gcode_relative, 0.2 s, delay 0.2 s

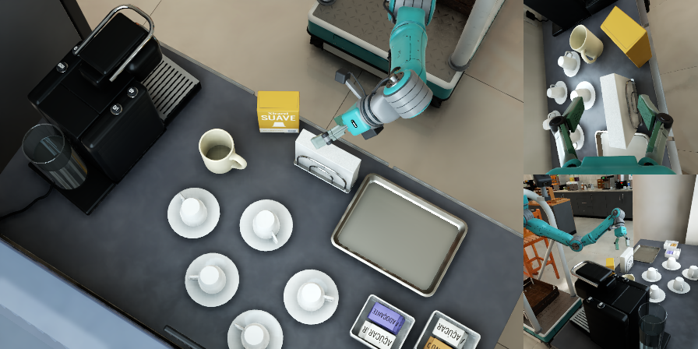R 1058 134 167, 34 -53 -77, -88 12 -47, 85. Camera 1606 378 1660, -25 -20 -95, -52 86 -5

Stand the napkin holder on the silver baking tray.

G91 G1 X10.0 Y20.0 Z-5.0 A0.6 B8.1 C2.0 S85.0
